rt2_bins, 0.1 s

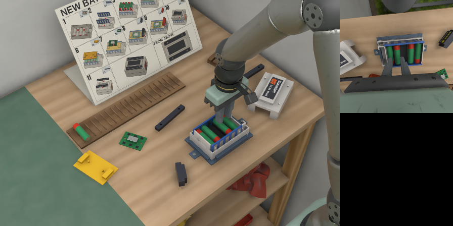R 467 -66 81, 0 0 -100, -1 100 0, 21. Base. Camera -104 582 1065, 51 -41 -75, -63 -78 0

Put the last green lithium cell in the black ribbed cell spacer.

0 138 141 129 128 128 128 206 128 128 128
